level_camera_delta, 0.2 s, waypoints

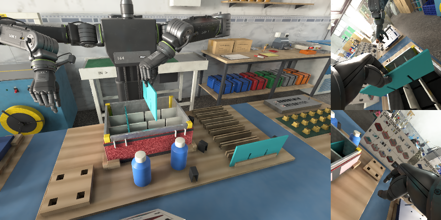R -355 277 460, 0 100 0, 27 1 -96, 14, tips 13 21 105, 13 57 105, 5 36 62, -8 34 56, -18 33 50. L -58 225 538, -8 99 -8, 90 10 42, 0, tips 13 -31 104, 14 -43 105, 6 -37 53, -9 -36 47, -18 -35 43. Base. Camera 482, 1 52 85, 100 -1 0

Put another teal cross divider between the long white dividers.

R500500500500500500501t500500500i500500500m500500500l500500500 L484508504500507501501t502488495i502511496m500500500r500501501l501501501 B500500500
